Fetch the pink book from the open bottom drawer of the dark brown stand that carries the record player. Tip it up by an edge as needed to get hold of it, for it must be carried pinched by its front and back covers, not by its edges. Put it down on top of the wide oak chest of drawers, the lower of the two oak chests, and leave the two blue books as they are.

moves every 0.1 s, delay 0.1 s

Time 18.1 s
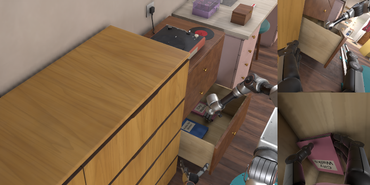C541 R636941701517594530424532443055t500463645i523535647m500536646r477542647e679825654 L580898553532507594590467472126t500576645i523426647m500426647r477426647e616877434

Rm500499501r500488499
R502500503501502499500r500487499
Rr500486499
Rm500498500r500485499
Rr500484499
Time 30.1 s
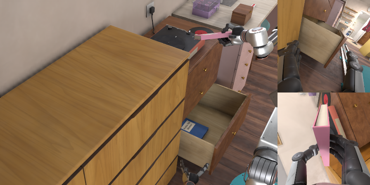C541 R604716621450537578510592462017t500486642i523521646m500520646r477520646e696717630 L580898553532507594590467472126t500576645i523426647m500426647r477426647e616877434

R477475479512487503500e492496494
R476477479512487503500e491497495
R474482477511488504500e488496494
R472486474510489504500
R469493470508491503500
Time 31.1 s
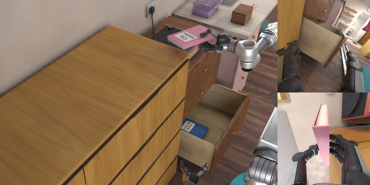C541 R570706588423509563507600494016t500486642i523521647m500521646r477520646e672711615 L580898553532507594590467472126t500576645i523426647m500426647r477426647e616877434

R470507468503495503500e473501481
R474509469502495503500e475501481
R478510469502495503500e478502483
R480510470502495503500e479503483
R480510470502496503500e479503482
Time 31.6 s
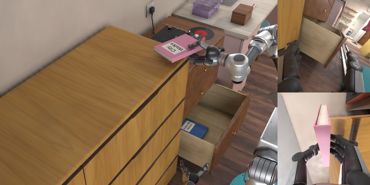C541 R555711571417503556503600499016t500486642i523521647m500521647r477520646e658712604 L580898553532507594590467472126t500576645i523426647m500426647r477426647e616877434

R481511471502496503500e480504482
R485509477502496502500e485504486
R489506484501497502500e490503490
R495502492
R499500497
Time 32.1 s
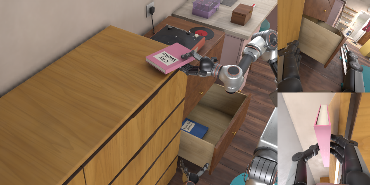C541 R548715560415499552500600501016t500487641i523521647m500521647r477520646e651713597 L580898553532507594590467472126t500576645i523426647m500426647r477426647e616877434

hold
hold
R500502500501500501500
R500505500
R500509500
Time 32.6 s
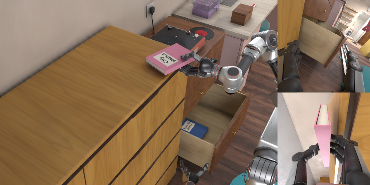C541 R548716560414499552499600501016t500487641i523521647m500521647r477520646e651714597 L580898553532507594590467472126t500576645i523426647m500426647r477426647e616877434

R500511500
R500510501
R500508500
R500505500
R500504500500500500500t500514493i500490497m500490497r500491497
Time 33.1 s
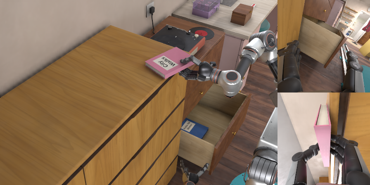C541 R548722560414499552499600501016t500487641i523521647m500521647r477520646e649715598 L580898553532507594590467472126t500576645i523426647m500426647r477426647e616877434

Rt500505498i500497499m500497499r500497499
Rt500499500i500501500m500501500r500501500
Rt500499500i500501500m500501500r500501500
Rt500498500i500502500m500501500r500501500
Rt500498500i500502500m500502500r500502500
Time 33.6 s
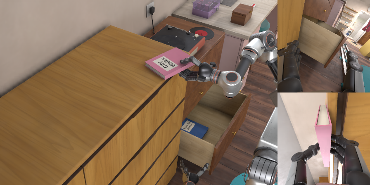C541 R548722560414499552499600501021t500484642i523523647m500523647r477523647e649715598 L580898553532507594590467472126t500576645i523426647m500426647r477426647e616877434

Rt500493501i500505500m500506500r500505500
Rt500486502i500508500m500509500r500509500
Ri500506500m500506500r500507500
Rt500490502r500504500
Rt500494502
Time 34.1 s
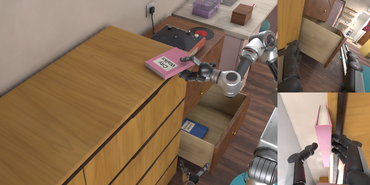C541 R548722560414499552499600501041t500472644i523531647m500531647r477531647e649715598 L580898553532507594590467472126t500576645i523426647m500426647r477426647e616877434

Rt500496501
hold
hold
R504499497499500499500t500498500i500502500m500502500r500501500
R508498495499500498500t500497500r500502500
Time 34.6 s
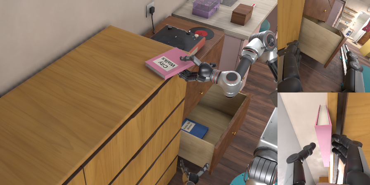C541 R548722559414500552500600500045t500468645i523531647m500531647r477531647e649715598 L580898553532507594590467472126t500576645i523426647m500426647r477426647e616877434

R512497492498500497500t500496500i500504500m500504500r500504500
R515496490497500496500t500497500i500502500m500502500r500502500
R516496489498500496500t500495500i500505500m500505500r500505500
R515495490498500496500t500497500i500502500m500502500r500502500
R509493492496501494500t500494500i500506500m500506500r500506500
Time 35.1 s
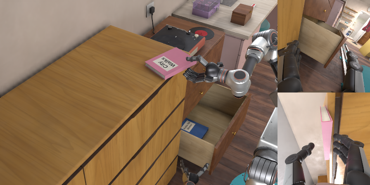C541 R556720554414507551506600497055t500463645i523536647m500536647r477536647e653712596 L580898553532507594590467472126t500576645i523426647m500426647r477426647e616877434

R503491495495501493500t500497500i500502500m500502500r500502500
R499491497495501492500t500493500i500506500m500507500r500507500
R496490499495501492500t500497500i500502500m500502500r500502500
R495489499495501492500t500493500i500507500m500507500r500507500
R495488499495501492500t500497500i500503500m500502500r500502500
